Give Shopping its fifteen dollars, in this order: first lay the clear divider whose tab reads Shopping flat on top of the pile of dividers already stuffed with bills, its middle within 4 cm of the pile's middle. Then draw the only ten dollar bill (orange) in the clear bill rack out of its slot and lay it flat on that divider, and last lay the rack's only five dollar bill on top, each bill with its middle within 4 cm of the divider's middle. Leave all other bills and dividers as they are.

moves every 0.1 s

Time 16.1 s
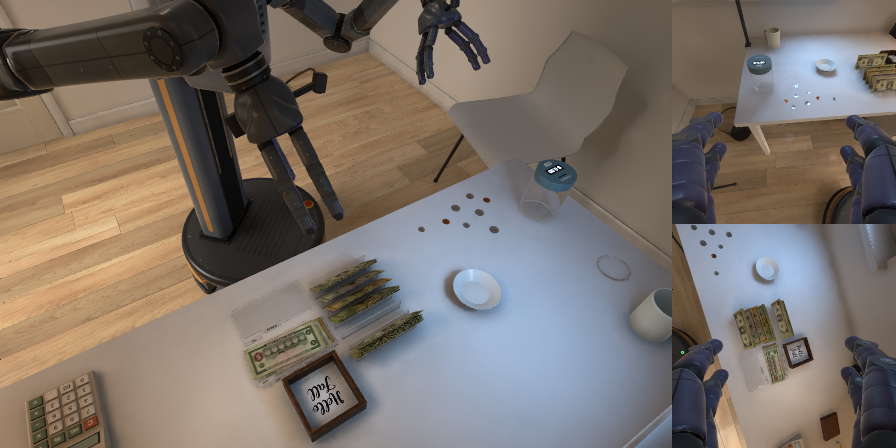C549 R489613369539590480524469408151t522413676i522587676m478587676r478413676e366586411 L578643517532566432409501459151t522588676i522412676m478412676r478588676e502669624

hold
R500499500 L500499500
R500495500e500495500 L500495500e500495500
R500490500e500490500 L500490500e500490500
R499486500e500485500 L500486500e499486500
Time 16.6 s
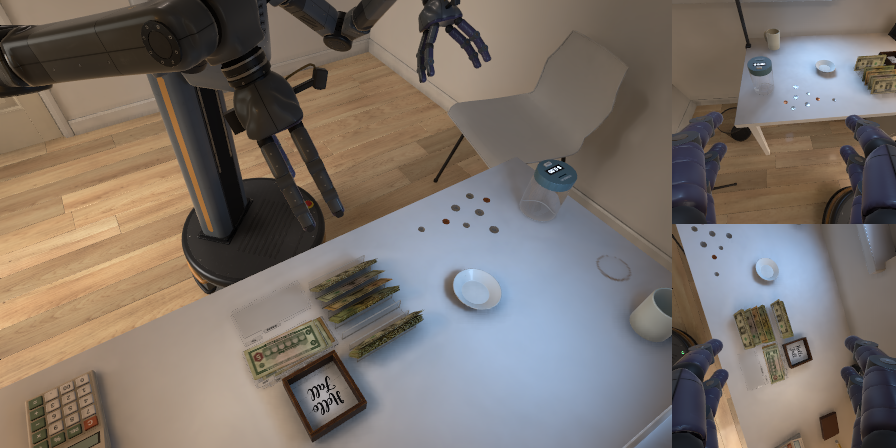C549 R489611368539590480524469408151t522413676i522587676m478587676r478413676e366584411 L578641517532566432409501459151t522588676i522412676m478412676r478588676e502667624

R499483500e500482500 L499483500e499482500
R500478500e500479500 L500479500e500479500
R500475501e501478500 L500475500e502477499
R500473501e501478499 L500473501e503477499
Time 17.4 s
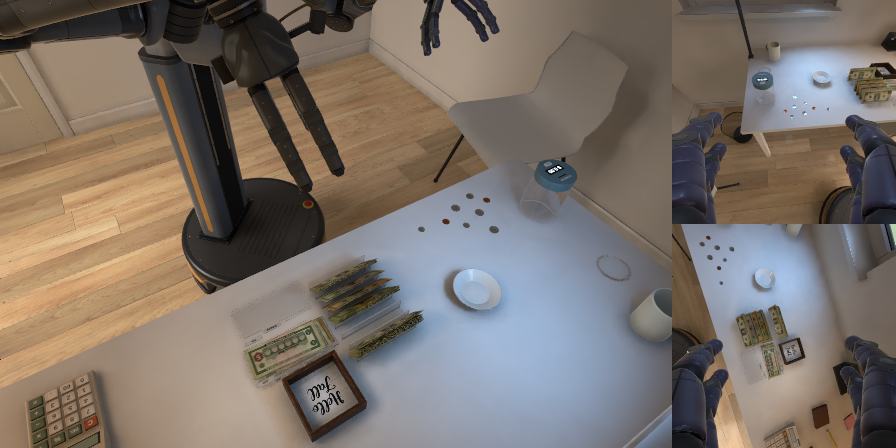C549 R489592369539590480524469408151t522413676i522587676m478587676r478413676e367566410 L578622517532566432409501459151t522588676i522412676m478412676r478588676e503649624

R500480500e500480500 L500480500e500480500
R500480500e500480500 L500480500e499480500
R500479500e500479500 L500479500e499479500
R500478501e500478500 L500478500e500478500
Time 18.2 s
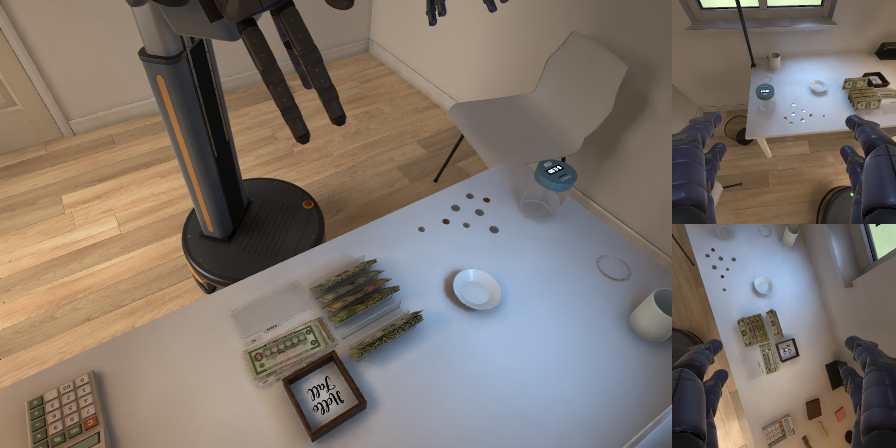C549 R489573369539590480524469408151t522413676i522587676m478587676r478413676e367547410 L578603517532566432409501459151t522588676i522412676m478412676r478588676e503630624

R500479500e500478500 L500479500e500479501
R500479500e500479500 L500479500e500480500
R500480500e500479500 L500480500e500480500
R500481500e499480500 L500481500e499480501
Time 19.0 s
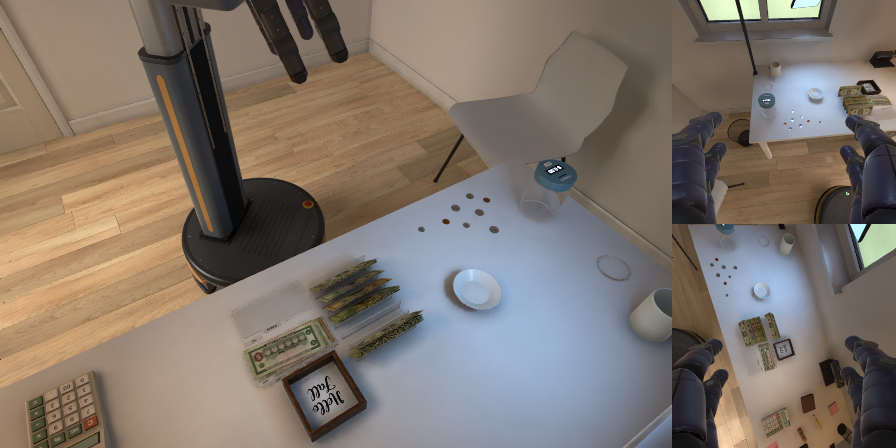C549 R489555369539590480524469408151t522413676i522587676m478587676r478413676e367529410 L578585517532566432409501459151t522588676i522412676m478412676r478588676e503612624

R500482500e499479501 L500482500e498480501
R500486500e498480501 L500486500e497482502
R499490500e499487501 L500491500e498488501
R499495500e499495500 L500495500e499495500
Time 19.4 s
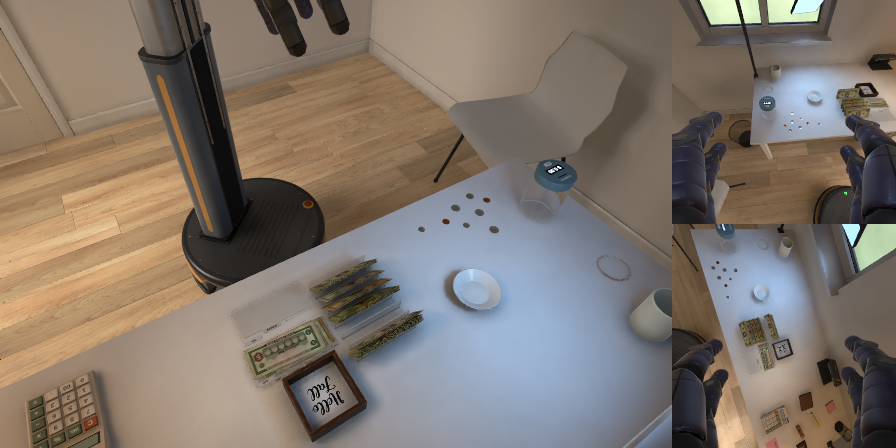C549 R489548369539590480524469408151t522413676i522587676m478587676r478413676e366521411 L578579517532566432409501459151t522588676i522412676m478412676r478588676e502604624

R500498500
hold
hold
hold
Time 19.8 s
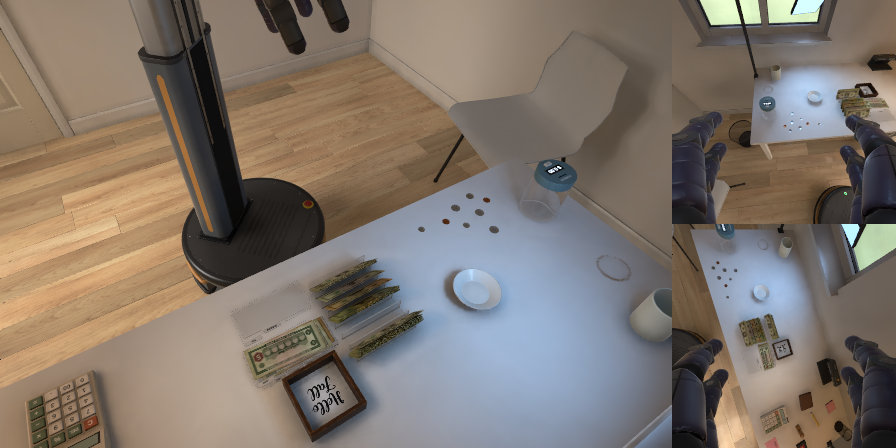C549 R489548368539590480524469408151t522413676i522587676m478587676r478413676e366521411 L578578516532566432409501459151t522588676i522412676m478412676r478588676e502604624

hold
Re499494503
Re497485508
Re497479511
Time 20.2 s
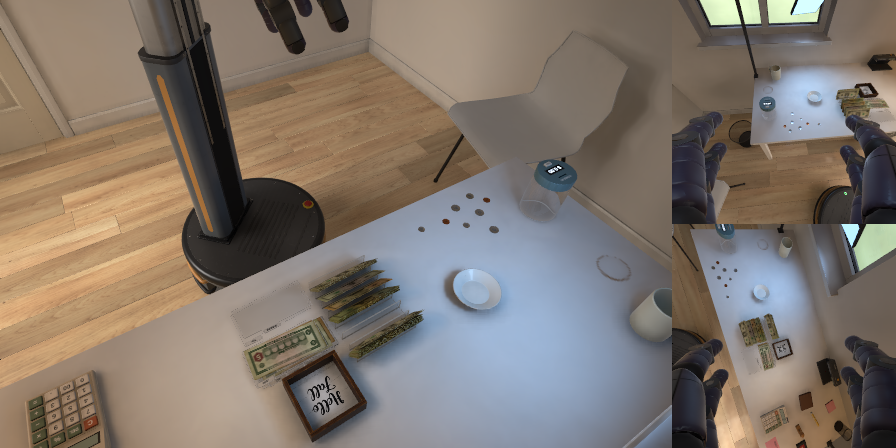C549 R489548368539590480524469408151t522413676i522587676m478587676r478413676e366518412 L578578516532566432409501459151t522588676i522412676m478412676r478588676e502604624

Re497478512
Re498477513
Re499477513
Re500478513
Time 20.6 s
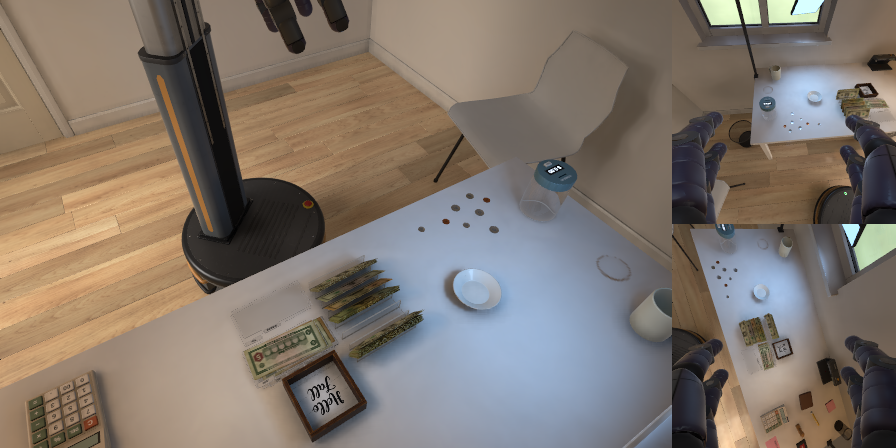C549 R489548369539590480524469408151t522413676i522587676m478587676r478413676e365508417 L578578517532566432409501459151t522588676i522412676m478412676r478588676e502604624

Re500478514
Re502478515
Re503478515
Re503478515
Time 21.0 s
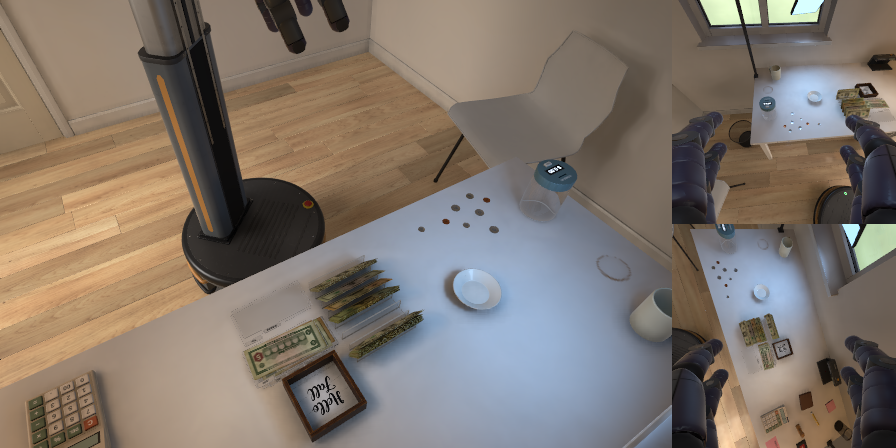C549 R489548368539590480524469408151t522413676i522587676m478587676r478413676e366498424 L578578517532566432409501459151t522588676i522412676m478412676r478588676e502604624

Re504478515
Re505479516
Re506481516
Re507481515
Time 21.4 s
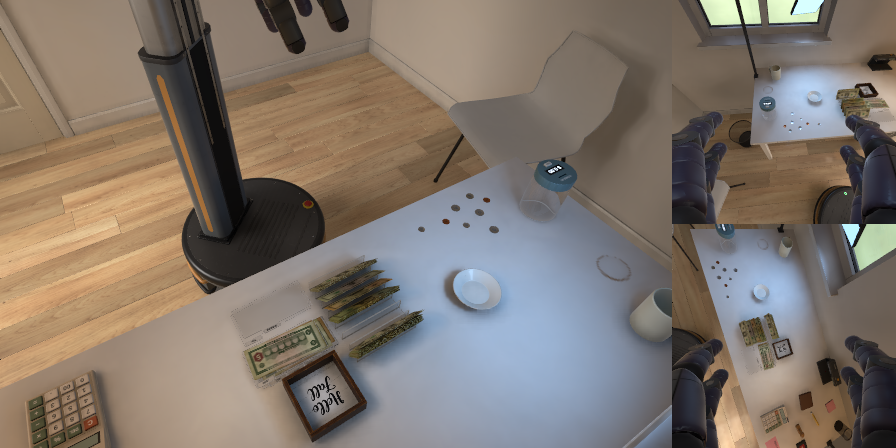C549 R489548368539590480524469408151t522413676i522587676m478587676r478413676e369488430 L578578517532566432409501459151t522588676i522412676m478412676r478588676e502604624

Re507482515
Rt500501500i500499500m500499500r500501500e508483514
R499502501500501499500t500509500i500491500m500491500r500509500
R499504500501502499500t500512500i500488500m500488500r500512500
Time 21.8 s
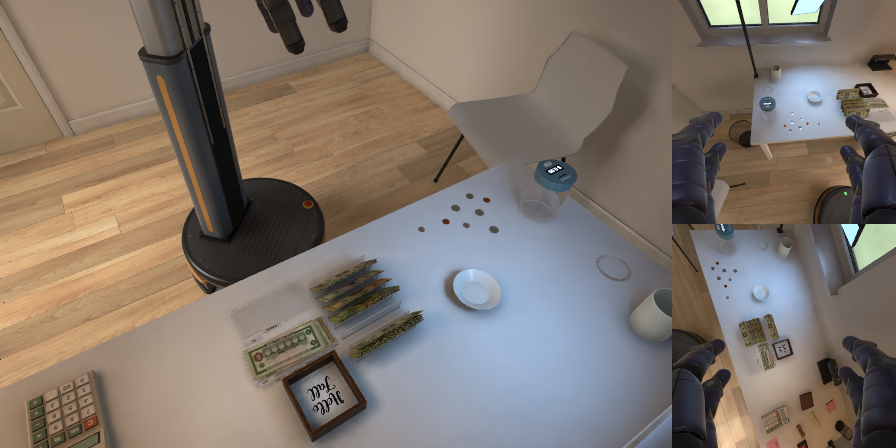C549 R489549369539590480523470407143t522419676i522581677m478581677r478419677e371482436 L578578517532566432409501459151t522588676i522412676m478412676r478588676e502604624

R498509499502505498500t500511500i500489500m500489500r500511500e494509495
R497514499503508496500t500507499i500490499m500490499r500511499e489515492
R496521500505511494500t500505500i500489500m500489500r500511500e485519491
R495527500506515493500t500505500i500489500m500489500r500511500e483521491
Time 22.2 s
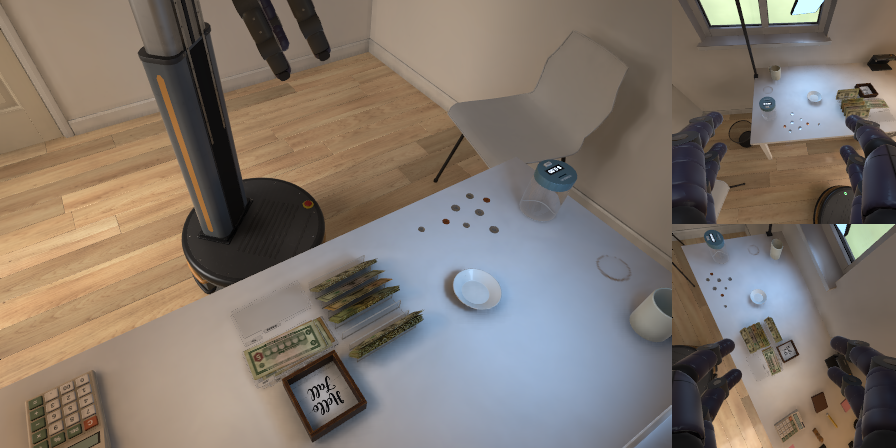C549 R488556368542588480507474404119t522429676i522567676m478567676r478433676e367487433 L578578516532566432409501459151t522588676i522412676m478412676r478588676e502604624

R494532500507518492500t500507500i500488500m500488500r500512500e483524491
R494535501507519491500t500508500i500489500m500489500r500511500e483524493
R494538501508520491500t500508500i500489500m500489500r500511500e484523495
R493539501508521490500t500508500i500488500m500488500r500512500e485522497
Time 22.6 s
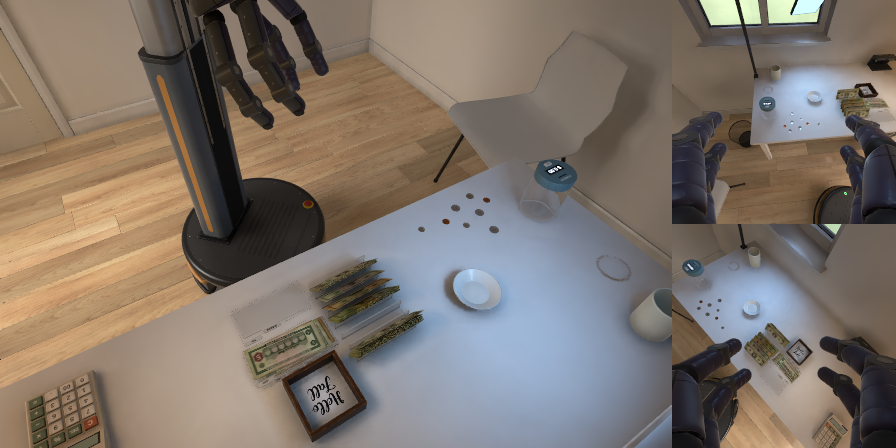C549 R485572368548585476476487404095t522439676i522553676m478553676r478447676e360498430 L578578517532566432409501459151t522588676i522412676m478412676r478588676e502604624

R493539500508521490500t500509500i500488500m500488500r500512500e487520498
R493538500509521490500t500509500i500488500m500488500r500512500e493509500
R494538501509521491500t500509500i500488500m500488500r500512500e501497502
R494538501508521491500t500510500i500488500m500488500r500512500
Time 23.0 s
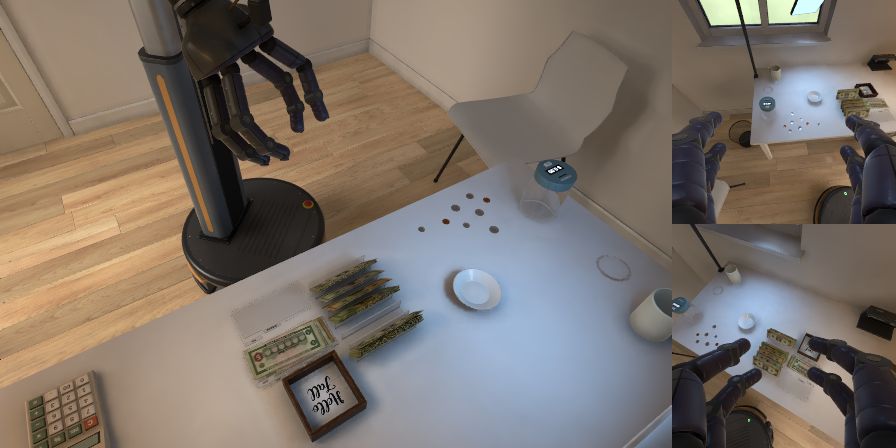C549 R483589368552581471446505416069t522450676i522539676m478539676r478462676e357502430 L578578516532566432409501459151t522588676i522412676m478412676r478588676e502604624

R494538501508521491500t500512500i500488500m500488500r500512500e514481501
R494538500508521490500t500512500i500495500m500495500r500505500e523474498
R494534501507519491500t500512500i500494500m500494500r500505500e527474496
R495527500505515493500t500512500r500503500
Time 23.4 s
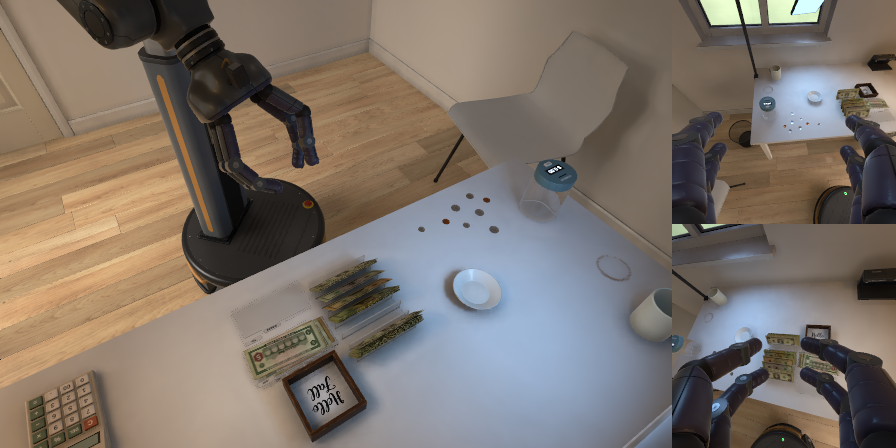C549 R480604368553577465426523437045t522466676i522530676m478530676r478470676e366493429 L578578517532566432409501459151t522588676i522412676m478412676r478588676e502604624

R496523500504512494500t500504499i500491498m500491498r500509498
R496521500505512495500t500503500i500499500m500499500r500502500
R497519501504511495500t500508498i500490497m500490497r500510497
R498518501504510496500t500519495i500478492m500478492r500522492e553475496
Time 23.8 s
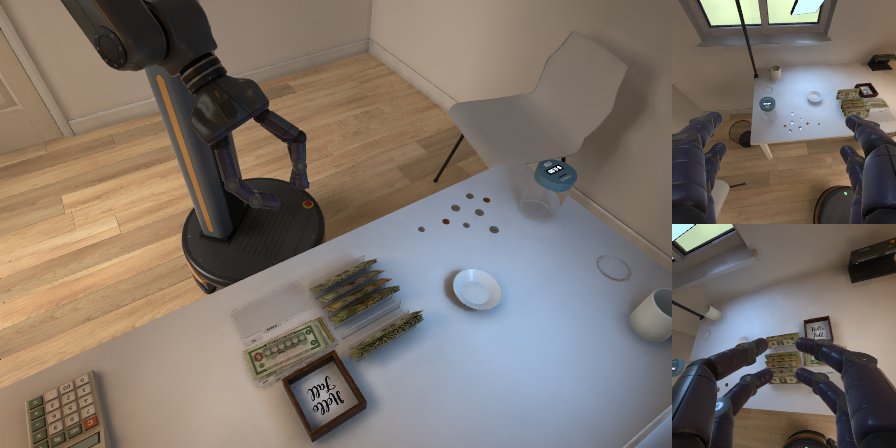C549 R479613368553575461418533452027t522475675i522521674m478521674r478479674e383482426 L578578517532566432409502459151t522588676i522412676m478412676r478588676e502604624

R498518501504509496500t500502500i500499500m500499500r500501500e548484495
R497517500503509495500t500494502i500511503m500511503r500489503e540491494
R496523500505513494500e539499488
R494533500507518492500
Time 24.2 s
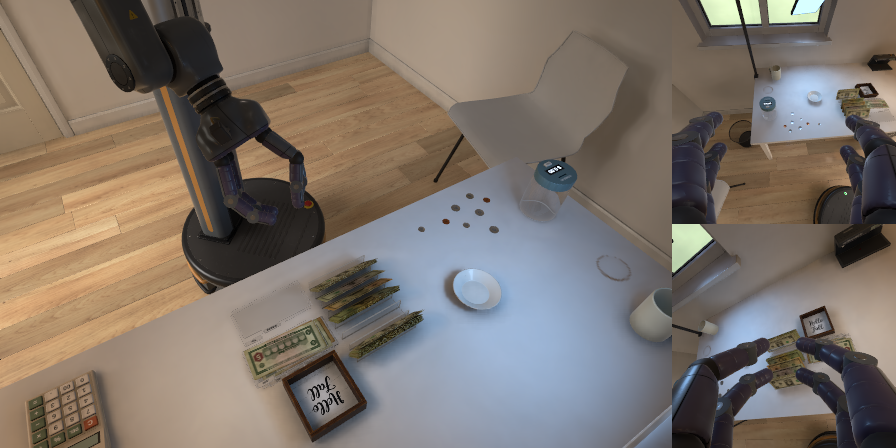C549 R478623368552574457414543471033t522473676i522526675m478526675r478474675e402478423 L578578517532566432409501459151t522588676i522412676m478412676r478588676e502604624

R493538500508520490500
R493539500508521490500
R494538500507520491500
R494538501507520491500
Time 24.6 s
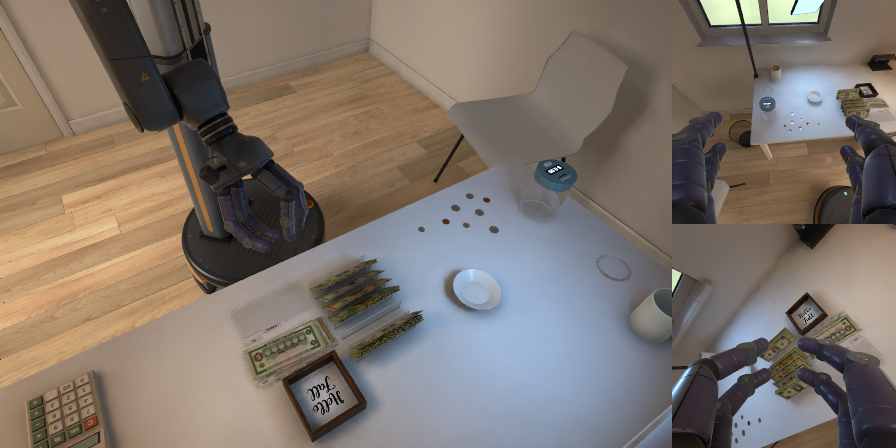C549 R475640367548573451417556503035t522473676i522527676m478527676r478473676e410489411 L578578516532566432409501459151t522588676i522412676m478412676r478588676e502604624

R494538501507519491500
R494538501506517492500
R495537501505515493500
R495535501505513494500
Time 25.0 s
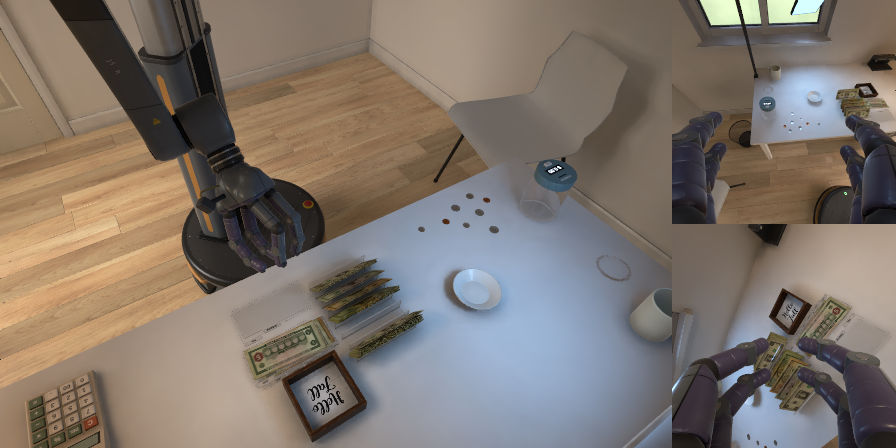C549 R472656367543572446428564528035t522473676i522527676m478527676r478473676e409505401 L578578517532566432409501459151t522588676i522412676m478412676r478588676e502604624

R495535501505512495500
R496535501505511495500
R496535501504511494500
R495535501504512494500
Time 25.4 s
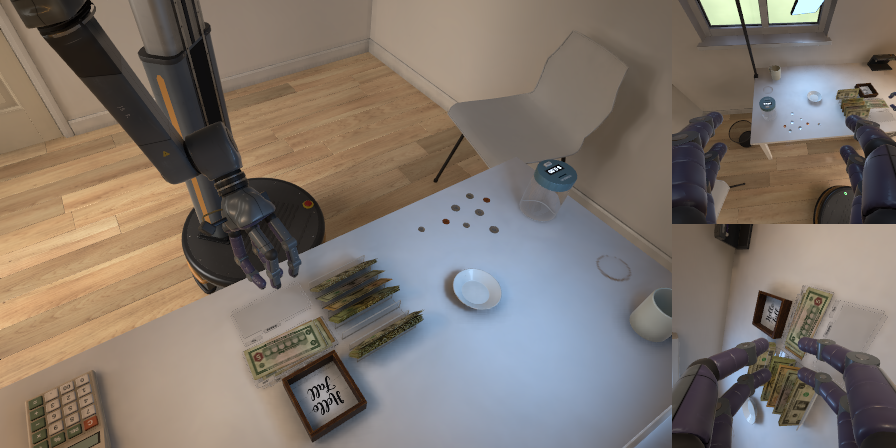C549 R470672367540573444440567544035t522473676i522527676m478527676r478473676e404523395 L578578517532566432409501459151t522588676i522412676m478412676r478588676e502604624

R495535501504512495500
R495535500504511495500
R496532500504510495500
R496529500504509496500
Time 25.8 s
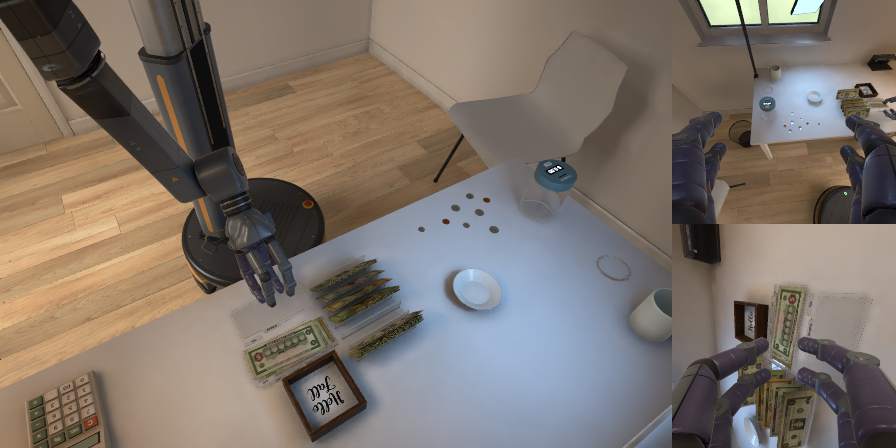C549 R468686367536573443454568557035t522473676i522527676m478527676r478473676e399540393 L578578516532566432409501459151t522588676i522412676m478412676r478588676e502604624

R497525501504508496500
R497520501503507497500
R498513500501504498500
R499507500501502499500
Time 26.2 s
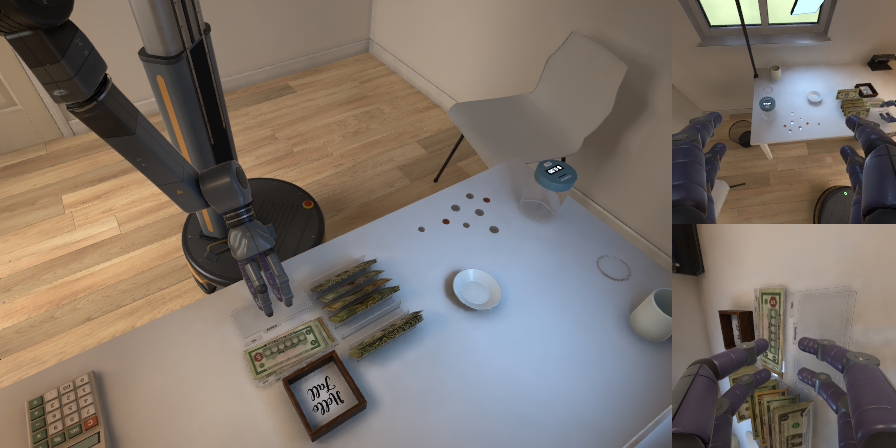C549 R467694367534574442461567563035t522473676i522527676m478527676r478473676e397550394 L578578517532566432409501459151t522588676i522412676m478412676r478588676e502604624

R500503500
hold
R500500501
hold
Rt500501500i500499500m500499500r500501500
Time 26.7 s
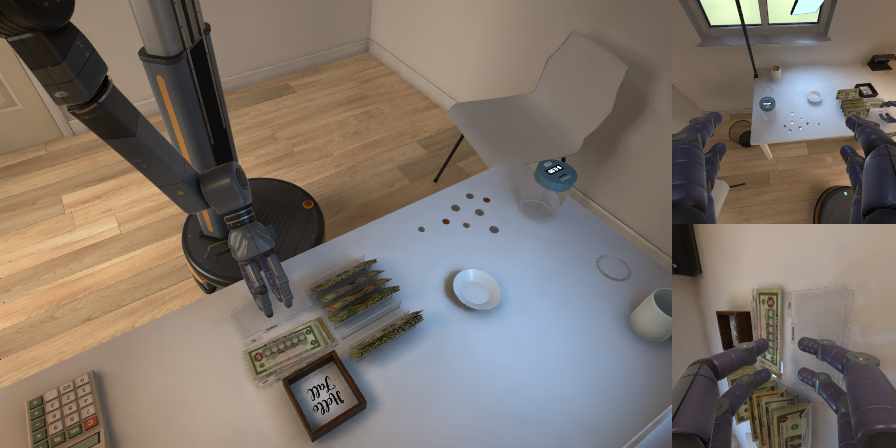C549 R467695367534574443462567564035t522473676i522527676m478527676r478473676e397551394 L578578517532566432409501459151t522588676i522412676m478412676r478588676e502604624

R500501500t500505499i500493499m500493499r500507499
R499503500500501500500t500501500i500500501m500500501r500500501
R499505500t500507498i500491497m500491497r500509497
R499505500t500499501i500501501m500501501r500499501
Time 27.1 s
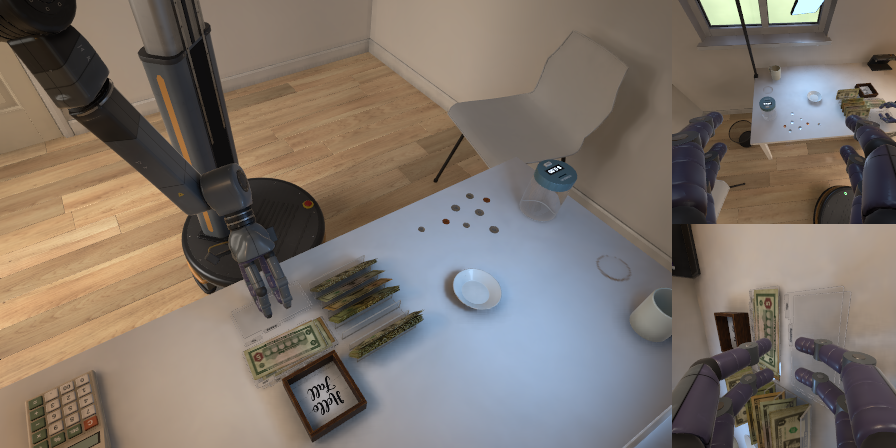C549 R467696367534574442462567564024t522478675i522522674m478522674r478479674e397552394 L578578517532566432409501459151t522588676i522412676m478412676r478588676e502604624

R500505500t500499501
R499505500
R499505501
R499505501
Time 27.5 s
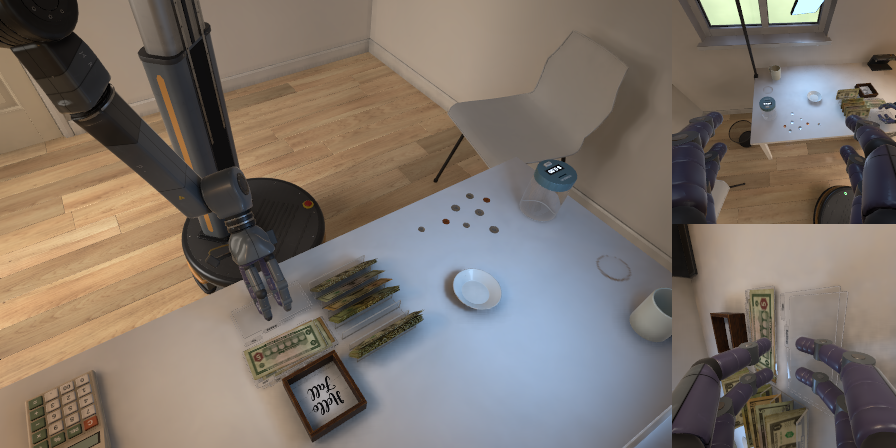C549 R466699367534574442462567564030t522475676i522524676m478524676r478476676e396554394 L578578517532566432409501459151t522588676i522412676m478412676r478588676e502604624

R500504500
R500504500
R500504500
R500503500
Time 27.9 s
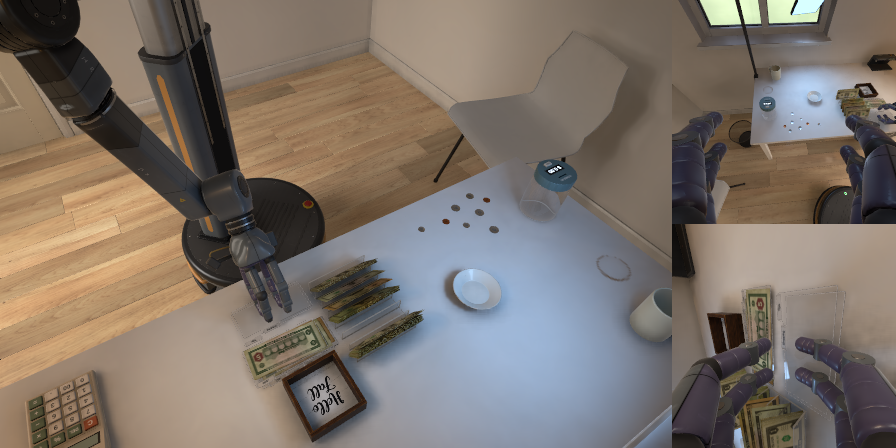C549 R466700367534574442462567564029t522475676i522524676m478524676r478476676e396556395 L578578517532566432409501459151t522588676i522412676m478412676r478588676e502604624

R500504500i500501500m500501500
R500505500
R500500500
Rm500504501
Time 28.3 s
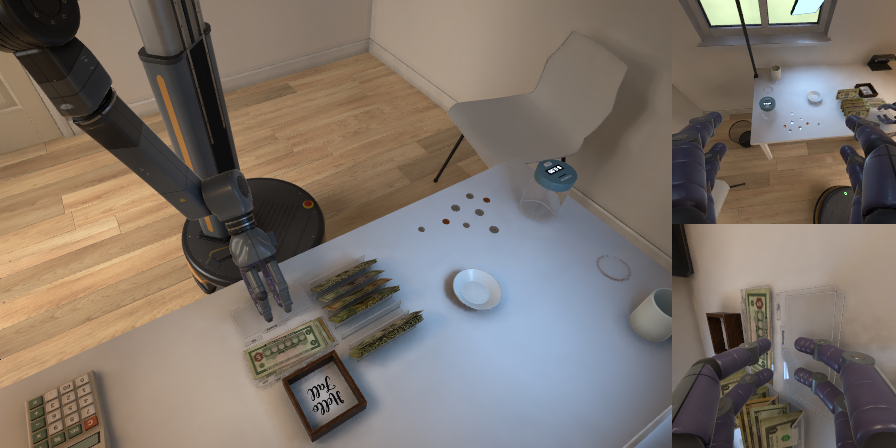C549 R466700368533575443462566564029t522475676i522523676m478523676r478476676e396557395 L578578517532566432409501459151t522588676i522412676m478412676r478588676e502604624

Ri500503501
Ri500502500
Ri500502500
Rm500503500
R499501500
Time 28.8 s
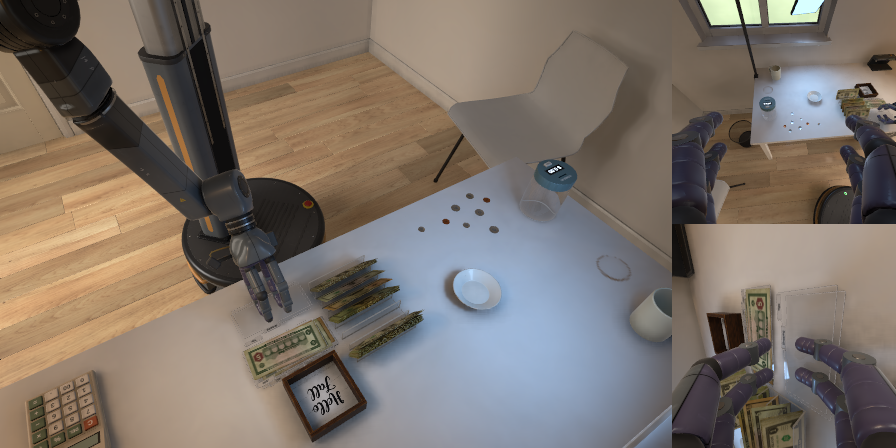C549 R466700367534575442462567564029t522475676i522524676m478524676r478476676e396556395 L578578517532566432409501459151t522588676i522412676m478412676r478588676e502604624

R498501503i500502501
R495501507
R492501513m500503501
R489502518m500503501
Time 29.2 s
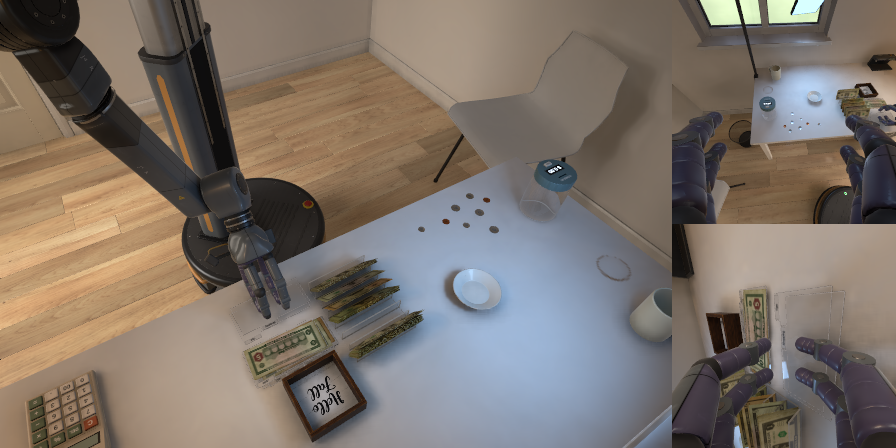C549 R465700370534575442462567564029t522475676i522524676m478524675r478476676e396556395 L578578517532566432409501459151t522588676i522412676m478412676r478588676e502604624

R486502523i500503500
R484502526
R484502526m500504501
R485502525
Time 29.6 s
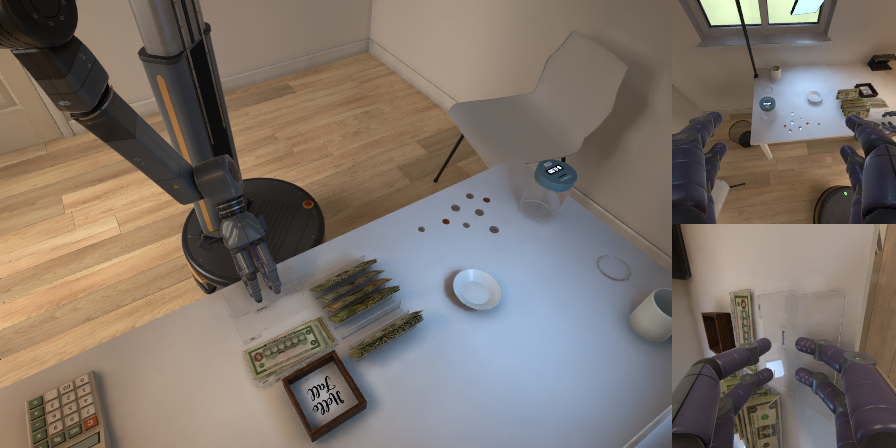C549 R459700380534574442462567564029t522475676i522524675m478524676r478476676e395556395 L578578517532566432409501459151t522588676i522412676m478412676r478588676e502604624

R487502521i500503501
R490502516
R494502510
Ri500504501
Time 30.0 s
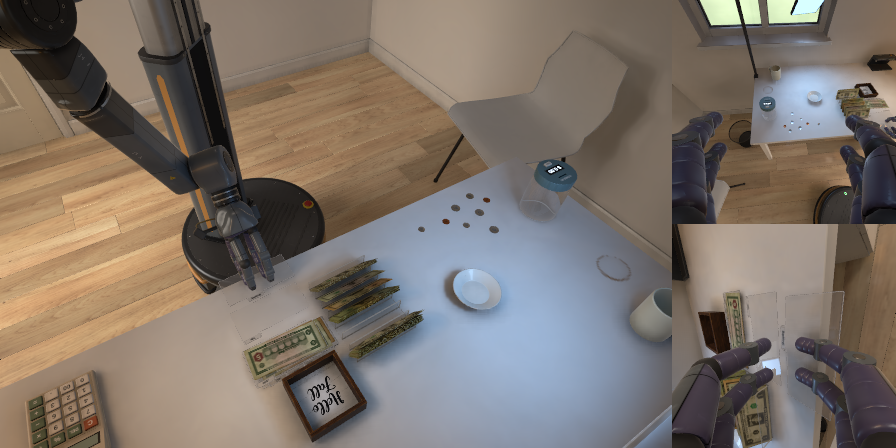C549 R455700387534574442462567564029t522475676i522524676m478524676r478476676e394556395 L578578517532566432409501459151t522588676i522412676m478412676r478588676e502604624

hold
Rm500505502
hold
hold
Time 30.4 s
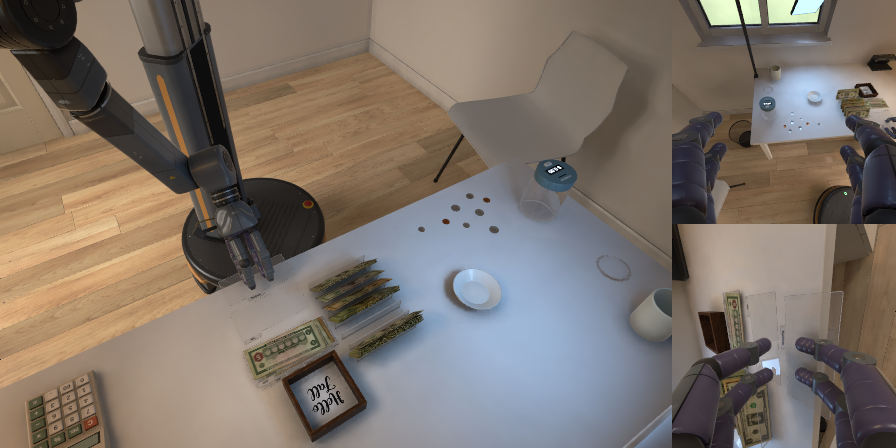C549 R455700387534575442462567564029t522475676i522524676m478524676r478476676e394556395 L578578517532566432409501459151t522588676i522412676m478412676r478588676e502604624

R498501501t500504500i500498501m500499501r500504500
R498500502t500504499i500496499m500495499r500506498
R497498504499500499500t500507498i500490497m500489497r500511497
R496496506498500498500t500511496i500484494m500483494r500516494
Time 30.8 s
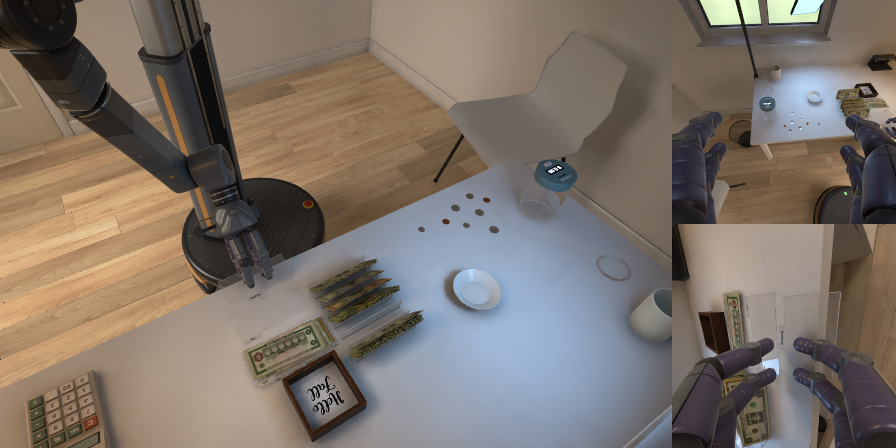C549 R454700388534574442463567564020t522480675i522520675m478519675r478482675e394556395 L578578516532566432409501459151t522588676i522412676m478412676r478588676e502604624

R494496512496500498500
R491497516494499497500t500496502i500506503m500507502r500493503
R488499519493500496500
R488502520491500495500
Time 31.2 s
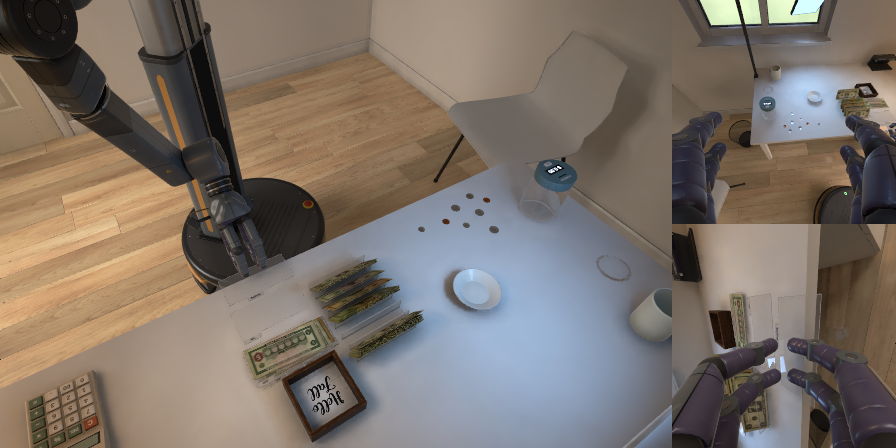C549 R450699394537568437465573559015t522482675i522517675m478516674r478484675e392561396 L578578517532566432409501459151t522588676i522412676m478412676r478588676e502604624

R489507520488500493500
R489513518487500492500
R491518514486500492500
R495519509486500492500
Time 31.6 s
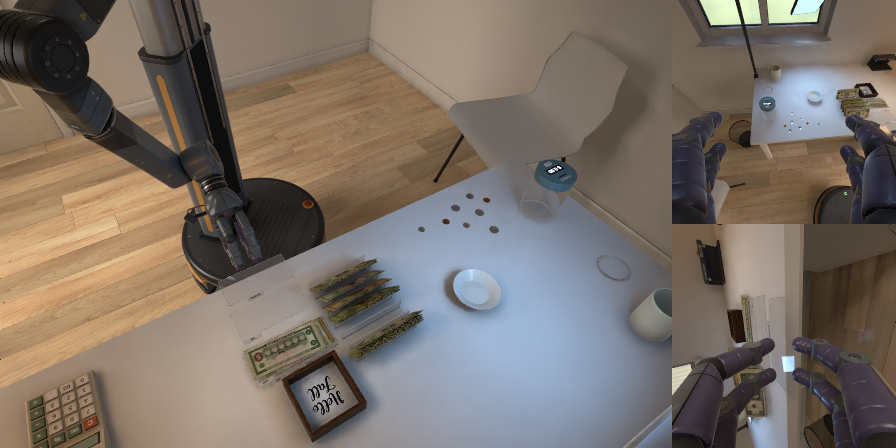C549 R446703401544551426474586544021t522480676i522520676m478520675r478480676e386579404 L578578517532566432409501459151t522588676i522412676m478412676r478588676e502604624

R499517503488500493500
R502513498491500495500
R505506493495500497500
R505501491497500498500t500504500i500496500m500497501r500505500
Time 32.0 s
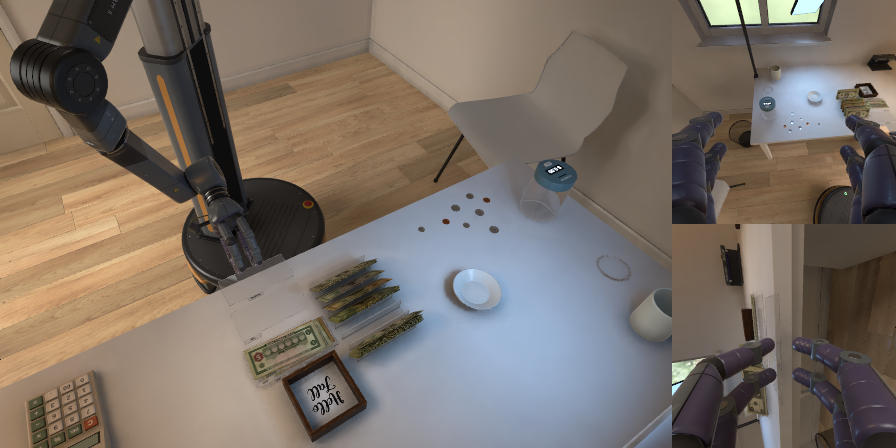C549 R447708401547537420481593532021t522480676i522520676m478520675r478480676e385591412 L578578517532566432409501459151t522588676i522412676m478412676r478588676e502604624

R504499491t500505500i500495500m500496501
R503499495499500499500t500505500i500495500m500495500r500506500
R502499497t500505500i500495500m500494500r500506500
Rt500505500i500495500m500494500r500506500
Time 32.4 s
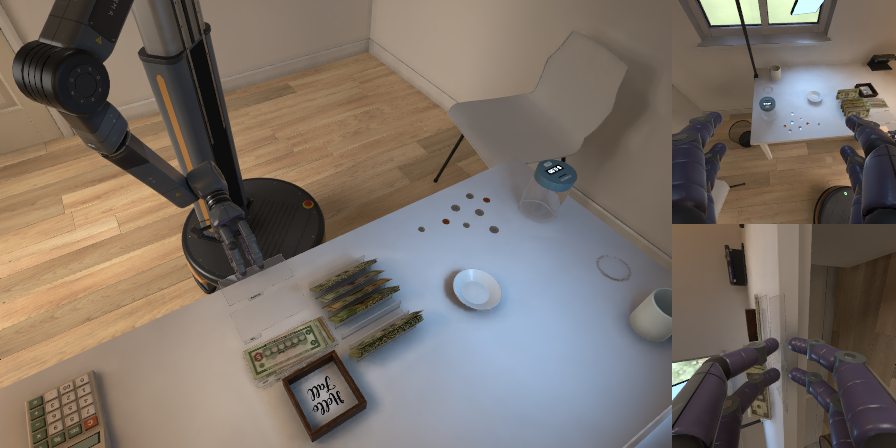C549 R448708398548534419483594529010t522486676i522515676m478515676r478486676e386592412 L578578517532566432409501459151t522588676i522412676m478412676r478588676e502604624

Rt500505500i500495500m500495500r500506500
Rt500505500i500494500m500494500r500506500
Rt500505500i500494500m500494500
Rt500501500i500497499m500497499r500503499
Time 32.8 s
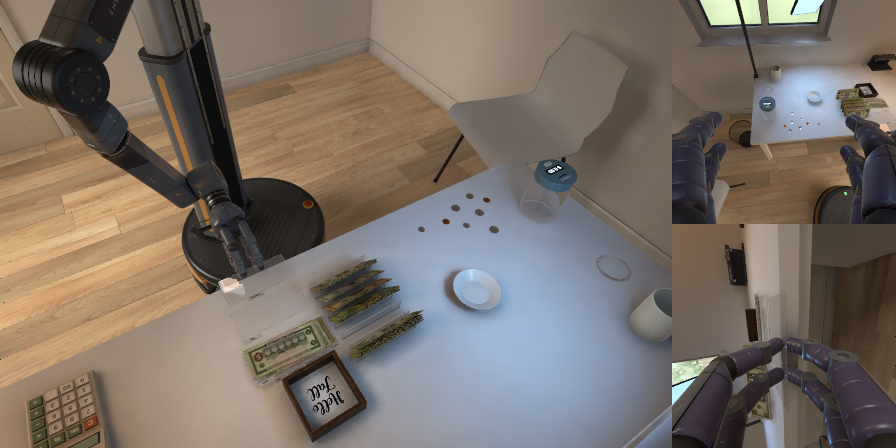C549 R449707398548534419483594529000t522491676i522510677m478510677r478491677e386592412 L578578517532566432409501459151t522588676i522412676m478412676r478588676e502604624

Rt500504497i500493496m500493496r500509495
R500498500t500508495i500488493m500487493r500515492
R500495500t500510495i500486493m500486493r500516492
R500489500t500509496
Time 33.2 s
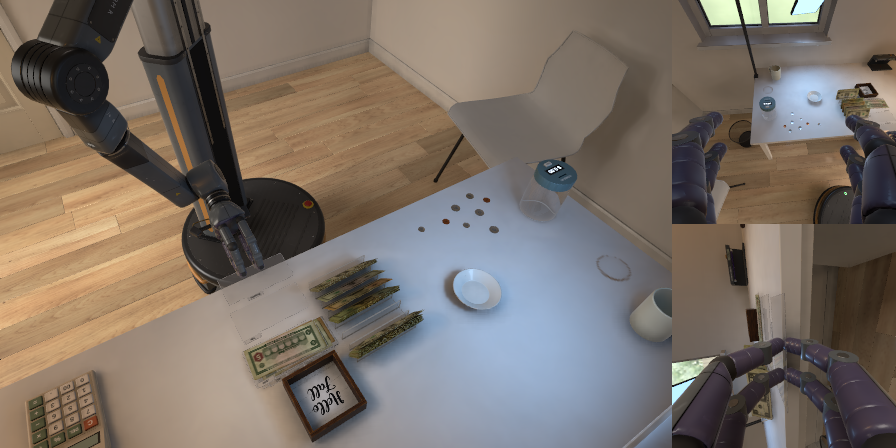C549 R449706398548534419483594529000t522492675i522508675m478508675r478493675e386591411 L578578517532566432409501459151t522588676i522412676m478412676r478588676e502604624

R501484499501500501500
R503479494
R506476489502500502500
R511475482504500502500
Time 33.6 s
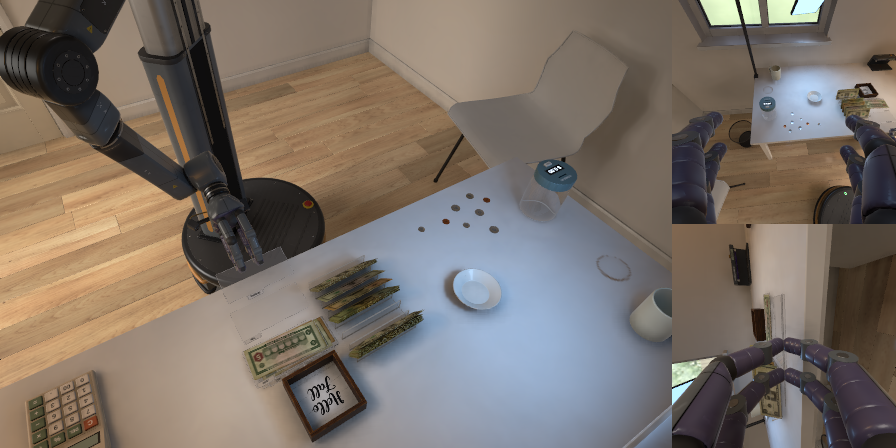C549 R450698396547536420481593531000t522493675i522507675m478508675r478493675e386582406 L578578517532566432409501459151t522588676i522412676m478412676r478588676e502604624

R515476475505500503500
R517481467505500503500
R519487462505500503500
R520493459504500503500
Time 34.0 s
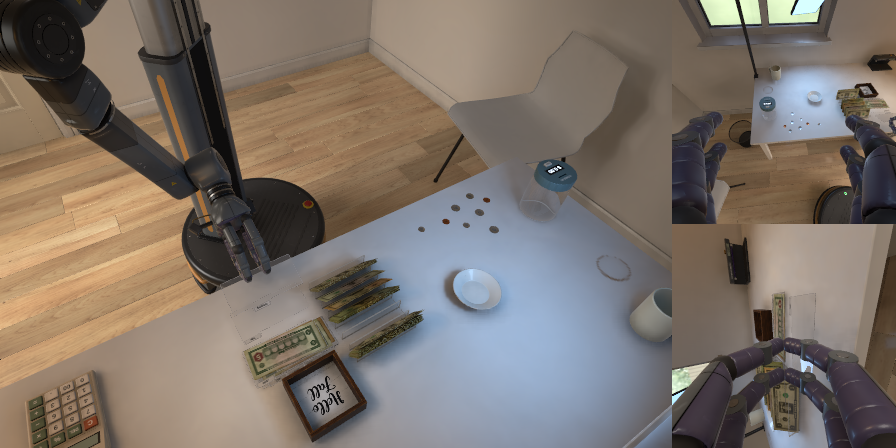C549 R457690382546544423477590538000t522493675i522507675m478508675r478493675e391567398 L578578517532566432409501459151t522588676i522412676m478412676r478588676e502604624

R520497458504500502500
R519500458503500502500
R519500458503500502500
R516503464503500501500
